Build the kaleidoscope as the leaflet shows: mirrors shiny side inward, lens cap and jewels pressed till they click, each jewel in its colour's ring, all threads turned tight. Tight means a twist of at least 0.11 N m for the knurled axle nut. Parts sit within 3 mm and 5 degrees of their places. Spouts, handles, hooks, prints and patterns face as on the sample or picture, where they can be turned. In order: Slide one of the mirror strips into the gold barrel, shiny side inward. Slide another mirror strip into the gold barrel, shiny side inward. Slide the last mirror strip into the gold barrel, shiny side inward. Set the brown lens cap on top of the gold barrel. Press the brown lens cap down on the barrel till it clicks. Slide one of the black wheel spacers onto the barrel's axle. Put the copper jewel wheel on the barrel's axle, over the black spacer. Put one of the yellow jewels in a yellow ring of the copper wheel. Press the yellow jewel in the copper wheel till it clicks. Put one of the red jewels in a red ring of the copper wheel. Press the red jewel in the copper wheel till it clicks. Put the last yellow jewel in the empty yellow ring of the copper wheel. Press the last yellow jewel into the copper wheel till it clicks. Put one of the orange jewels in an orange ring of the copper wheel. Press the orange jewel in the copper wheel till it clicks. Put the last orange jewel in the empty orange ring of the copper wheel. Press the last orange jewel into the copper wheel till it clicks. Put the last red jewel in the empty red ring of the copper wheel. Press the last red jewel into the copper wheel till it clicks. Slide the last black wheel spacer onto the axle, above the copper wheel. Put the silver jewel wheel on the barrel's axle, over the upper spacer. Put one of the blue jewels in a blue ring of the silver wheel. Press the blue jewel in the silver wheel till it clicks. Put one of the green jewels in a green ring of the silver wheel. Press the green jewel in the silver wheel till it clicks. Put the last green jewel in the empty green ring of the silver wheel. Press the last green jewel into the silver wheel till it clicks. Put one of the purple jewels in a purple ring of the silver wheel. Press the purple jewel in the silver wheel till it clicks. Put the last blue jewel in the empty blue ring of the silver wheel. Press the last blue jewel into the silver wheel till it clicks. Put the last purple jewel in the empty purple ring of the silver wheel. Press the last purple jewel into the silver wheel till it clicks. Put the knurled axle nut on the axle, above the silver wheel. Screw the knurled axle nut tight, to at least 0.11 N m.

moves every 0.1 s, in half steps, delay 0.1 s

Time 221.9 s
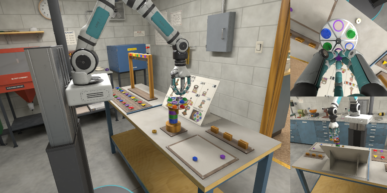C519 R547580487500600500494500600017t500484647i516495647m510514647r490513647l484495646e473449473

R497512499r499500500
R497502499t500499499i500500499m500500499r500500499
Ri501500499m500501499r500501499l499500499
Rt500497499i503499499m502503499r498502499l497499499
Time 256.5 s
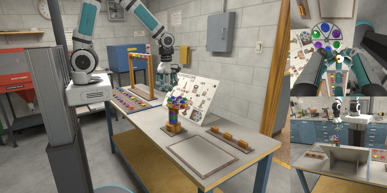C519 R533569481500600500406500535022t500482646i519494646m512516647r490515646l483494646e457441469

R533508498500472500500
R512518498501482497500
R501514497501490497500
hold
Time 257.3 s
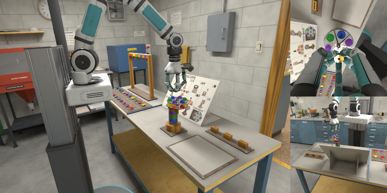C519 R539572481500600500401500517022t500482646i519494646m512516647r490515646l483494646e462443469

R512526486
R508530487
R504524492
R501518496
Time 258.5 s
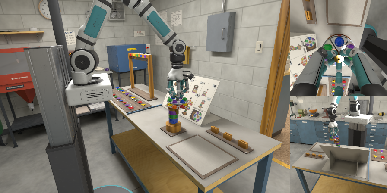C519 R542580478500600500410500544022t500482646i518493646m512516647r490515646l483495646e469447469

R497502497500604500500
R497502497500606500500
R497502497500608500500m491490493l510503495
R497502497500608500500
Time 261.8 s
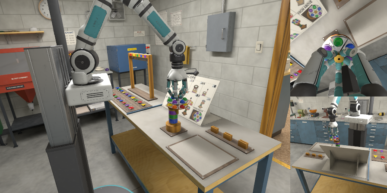C519 R542580478500600500417500445023t500482646i519494646m512517647r489515646l482494646e469447470

R497502499500488500500t500499500m501500500r500501500l499500500
R497502499502480499500t500499500i501499500m501500500r500501500
R497500499502460499500t500497500i502499500m502502500r499503500l497499500
R497498499500436500500i502498499m502502499r498503499
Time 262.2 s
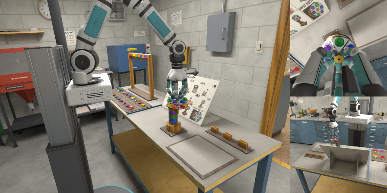C519 R542581478500600500422500437026t500480646i521494647m514518647r488516647l481494647e469447470

R497496499500416500500m501502499r499502499
R497498499500402500500i501499500m500500499r499501500
R497498497500396500500t500499500i500500501m499500501l499500500
R497498497500394500500m499500501l499500500
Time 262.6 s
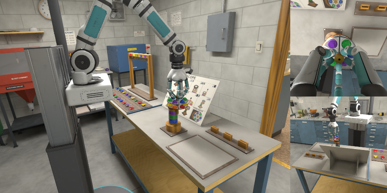C519 R542581478500600500470500405031t500477646i522492646m515519646r487519646l478493647e469447469

R497498499500394500500i500501500r499500500
R497498499500394500500
R499498496500394500500
R499498496500394500500
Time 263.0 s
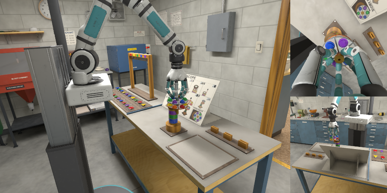C519 R541580478500600500547500412031t500477646i522493646m514520647r486519646l478493647e469446470

R499498496501394502500
R497498499501396502500
R499498498500396500500
R499498498502394499500
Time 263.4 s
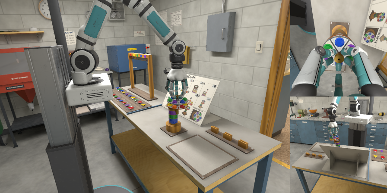C519 R541580478499600500595500470031t500477646i522493646m514520647r486519646l478493647e469446469

R499498498502394499500
R499498498500394500500
R499498498500394500500
R499498498500394500500
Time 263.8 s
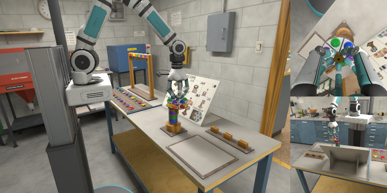C519 R542580478500600500583500555031t500477646i522493646m514520647r486519646l478493647e469446469

R499498498500394500500
R499498498500394500500
R497498499500396500500
R497498499500396500500
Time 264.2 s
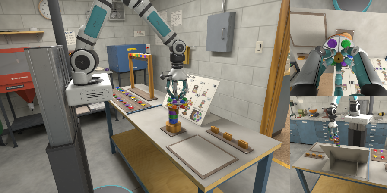C519 R542580478499600500529500596031t500477646i522493646m514520647r486519646l478493647e469447469

R499498498502394499500
R499498498502394499500
R499498498500396500500t500501500m499498500l501500500
R498498501499414498500t500505500i496501500m497495500r502497500l505502500
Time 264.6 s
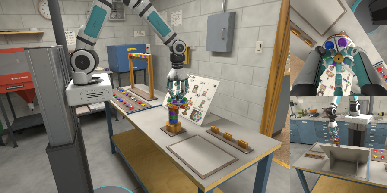C519 R542580478500600500453500588031t500477646i522493646m514520647r486519646l478493647e469447469

R498498501500438500500
R497498499500470500500t500505500m496495499r503497500l505502500
R499500498500500500500t500500499i501500500m498497499r503497500l505502500
R499500498500530500500t500499499m499499499r503497500l501500499
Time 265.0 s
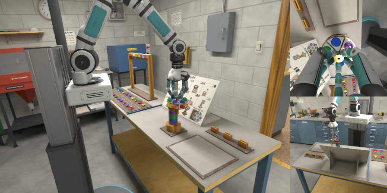C519 R542580478500600500419500558024t500480647i520494647m511516647r488517646l481494647e469447469

R497500499500556500500t500504498i495501498m497495497r502497498l505501497
R497500497500578500500t500508497i490503495m493491494r504494495l510502494
R499498496500594500500t500510496i487504494m491489493r505492494l512503493
R497498497500602500500t500510496m491489493r506491494l513504493
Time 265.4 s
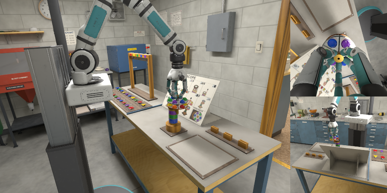C519 R542580478499600500453500588022t500481646i520494646m512515647r489515646l482495646e469447469

R497498497499604498500t500509496l513503493
R497498497499604498500
R497498499500604500500
R497498499500604500500
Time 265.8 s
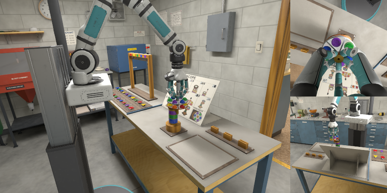C519 R542580478500600500518500598021t500482646i519494646m511515647r489515646l482496646e469446469

R497498497500604500500
R495498497502604499500
R496498499502604499500
R496498499500604500500
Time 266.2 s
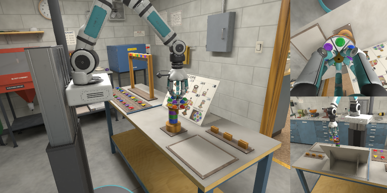C519 R542580478500600500581500558021t500482646i519494646m511515647r489515646l482496646e469446469

R496498499500604500500i489504495m490490494r507492495l513501494
R496498499500604500500
R496498499500602500500
R496498499500602500500
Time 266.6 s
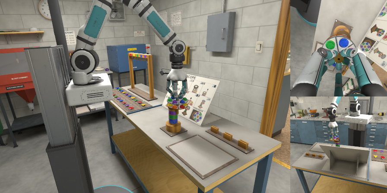C519 R542580478500600500597500475022t500482646i519495646m511516647r489516646l482496646e469446469

R496498499500604500500
R496498499500604500500
R498498501500604500500
R498498501500604500500
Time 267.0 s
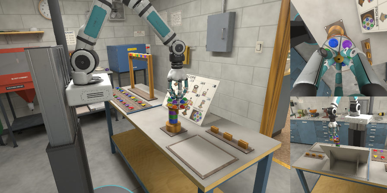C519 R542580478500600500561500420022t500482646i519495646m511516647r489516646l482496646e469446469

R498498501500604500500i489503494m490489492l513502493
R498498501500604500500
R497498499500604500500
R497498499502604499500
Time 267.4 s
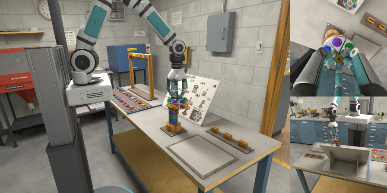C519 R542580478500600500488500401022t500482646i519495646m511516647r489516646l482496646e469446470

R498498501502600499500
R498498501500584500500
R498498501500564500500
R498498501500536500500t499509495r507492495l513503493
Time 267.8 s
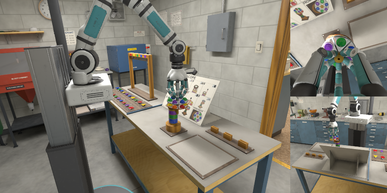C519 R542580478500600500426500433022t500482646i519495646m511515647r489516646l482496646e469446469

hold
R498498501500502500500
hold
hold
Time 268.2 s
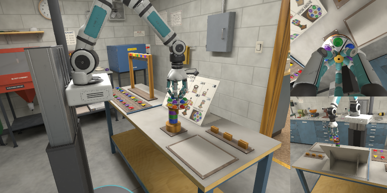C519 R542580478500600500416500446021t500482646i519495646m511515647r489516646l482496646e469447469

R497498499500496500500t499507496i491502495m492491494r505494496l510502495
Rt500503499i496501499m497496498r502498499l504501499
R498498501500494500500t500499500i501500500m500501500r500501500l499500500
R498498501500490500500m500501500
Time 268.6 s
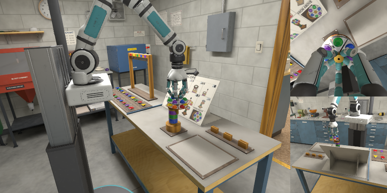C519 R542580478500600500416500445022t500482646i520495646m511516647r489516646l482496647e469447469

R497498499502486499500m500501500r500501500
R497498499502480499500t500499500i500499500r500501500l499500500
R497498499500460500500t500497500i502499500m501502500r498502500l497499500
R497500499500436500500i503498499m502502499r498503499
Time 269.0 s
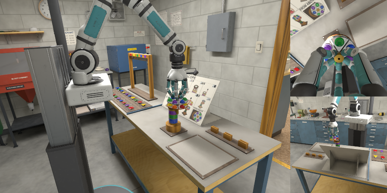C519 R542580478500600500423500437026t500480647i521495647m512518648r488517646l481496647e469446469

R497500499500416500500i502499499r499502499
R497498499500402500500i500499500r500500499
R497498499500396500500i499500500r501499500
R497498497500394500500r500499501l499499500
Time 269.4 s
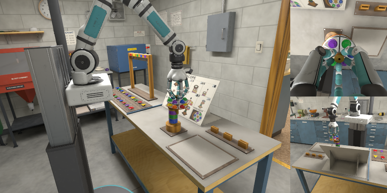C519 R542580478500600500471500404031t500477646i523493646m514519647r487519645l478495647e469446470

R497498497500394500500t500499500r499500501
R499498496500394500500l499498500
R499498498500394500500
R499498498501394502500i500499500
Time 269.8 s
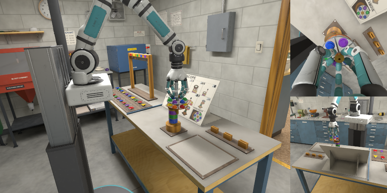C519 R541580478500600500547500412031t500477646i523493646m514520647r486519646l478494647e469446469

R497498497501394502500
R499500496500394500500
R499500498502394499500
R499498498502394499500
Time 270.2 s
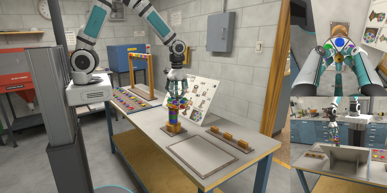C519 R541580478500600500596500471031t500476646i523492646m514520647r486519646l477493647e469446469

R499498498500396500500
R499498498500396500500
R499498498500394500500
R499498498500394500500
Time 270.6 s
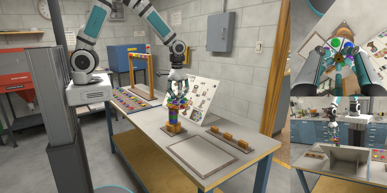C519 R542580478500600500588500547031t500476646i523492646m514520647r486519646l477493647e469447469

R499498498500394500500
R497498499500394500500
R497498499500394500500
R499498498500394500500
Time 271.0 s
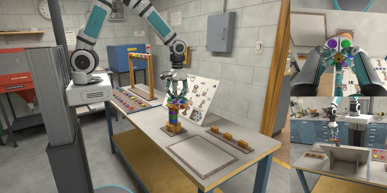C519 R542580478500600500529500596031t500476646i523492646m514520647r486519646l477493647e469447469

R499498498502394499500
R499500498502394499500
R497498499500396500500t500501500m499499500l502500500
R498498501500414500500t500505500i497501500m497496500r503497500l505501500
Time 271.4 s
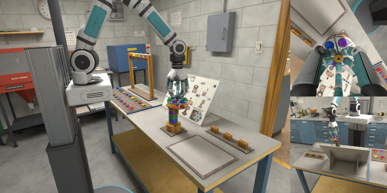C519 R542580478500600500452500588031t500476646i523492646m514520647r486519646l477493647e469447469

R498498501500438500500
R499500498500470500500t500505500i496501500m497496500r503496500l505502500
R499498498500500500500t500499500i496502501r503496501l505502500
R497498499499530498500i496502500m500499499r499500500l501501499
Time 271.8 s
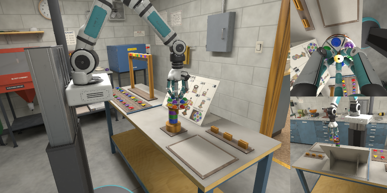C519 R542580478499600500418500557025t500480647i520493646m512517647r488516647l481494647e469447469

R497500499499556498500t500504498i498501499m498495498r502497498l504501498
R497500497502580499500t500508497i493503495m494492495r504493495l508503495
R499500496502594499500t500511496i490504494m492489494r507490494l512504494
R497498497500602500500i489504494m492489493r507489494l513504493
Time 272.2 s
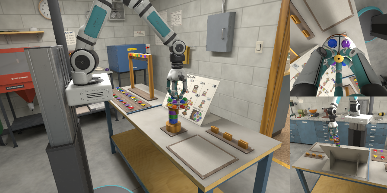C519 R542580478500600500452500588023t500480647i518493646m511516647r489516646l482495647e469447469

R497498499500604500500t500509495
R497498499500604500500
R497498497500604500500i490504494
R497498497500602500500
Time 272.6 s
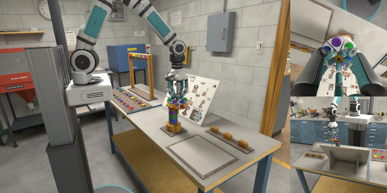C519 R542580478500600500517500599022t500481647i518493646m511516647r490516646l483495646e469446469

R495498497500602500500
R496498499500604500500
R496498499500604500500t500509496i491504495r506489494
R496498499500604500500
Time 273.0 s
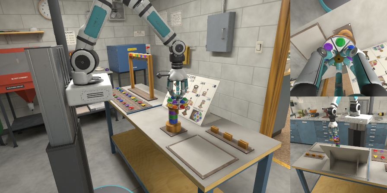C519 R542580478500600500581500559022t500481646i518494646m511516647r490516647l483495647e469446469

R496498499500604500500
R496498499503604501500
R496498499502604499500
R496498499500604500500
